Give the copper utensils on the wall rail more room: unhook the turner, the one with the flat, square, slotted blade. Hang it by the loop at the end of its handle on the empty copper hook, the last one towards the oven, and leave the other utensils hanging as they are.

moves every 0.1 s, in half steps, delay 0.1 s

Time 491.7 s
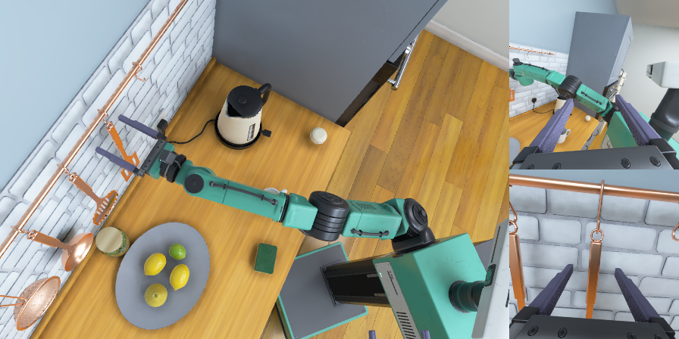C570 R449714338410500544544500590080e571700292 L595679236499507600594465504080e623739156

hold
hold
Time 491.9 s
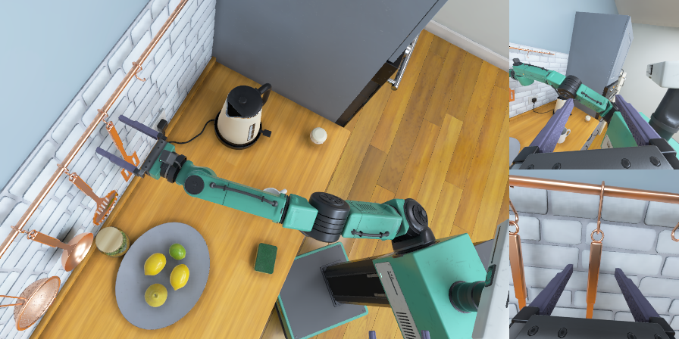C570 R449714338410500544544499590080e572700292 L595679236499507600594465504080e623739156

R506500499500500500460
R506500499500500500460
R506498499500500500460
R506498499500500500460
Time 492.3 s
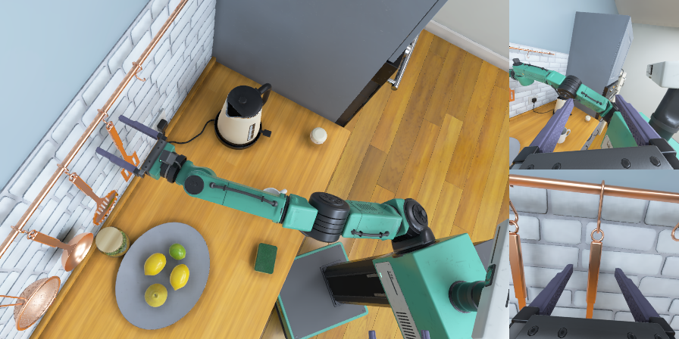C570 R449714338410500544544499590072e572700292 L595679236499507600594465504080e623739156

R506498499501500502460
R506498499501500502469
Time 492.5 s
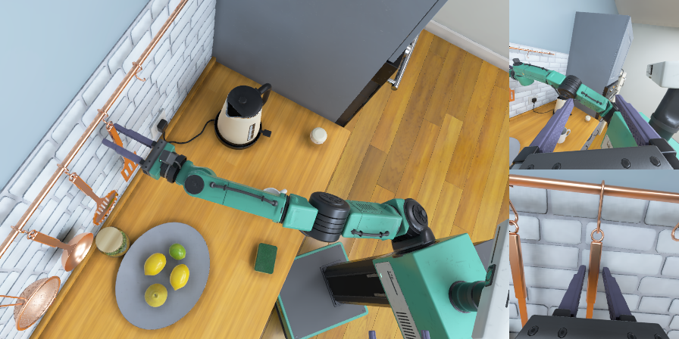C570 R449714338410501544544499590032e572700292 L595679236499507600594465504080e623739156

hold
hold
